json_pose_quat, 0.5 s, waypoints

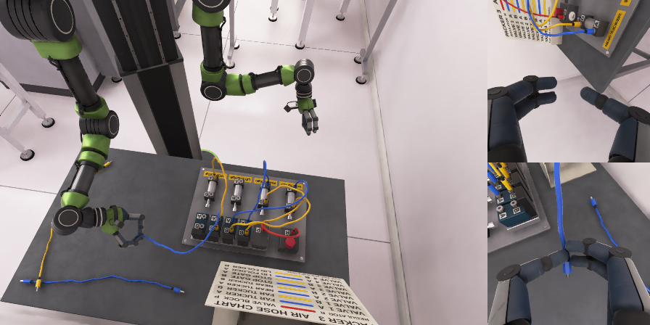R 494 -227 114, 53 47 -70, 65 -76 -2, 0, tips 0 -9 126, 12 4 132, -12 8 130. L 384 480 216, 87 -17 -47, -44 21 -88, 31, tips 0 24 129, 12 -24 130, -12 -24 130. Base. Camera 862 -26 1073, -46 22 -86, 39 92 2
{"right": {"position": [0.494, -0.227, 0.114], "rotation": [0.142, -0.866, -0.317, -0.361], "gripper": 0.000, "thumb": [0.000, -0.009, 0.126], "index": [0.012, 0.004, 0.132], "middle": [-0.012, 0.008, 0.130]}, "left": {"position": [0.384, 0.480, 0.216], "rotation": [0.352, -0.504, 0.694, -0.375], "gripper": 0.031, "thumb": [0.000, 0.024, 0.129], "index": [0.012, -0.024, 0.130], "middle": [-0.012, -0.024, 0.130]}, "base": [0.000, 0.000, 0.000]}

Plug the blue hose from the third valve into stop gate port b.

{"right": {"position": [0.425, -0.116, 0.153], "rotation": [0.238, -0.731, -0.330, -0.547], "thumb": [0.000, 0.003, 0.118], "index": [0.012, -0.008, 0.123], "middle": [-0.012, -0.001, 0.124]}, "left": {"thumb": [0.000, 0.024, 0.130]}}
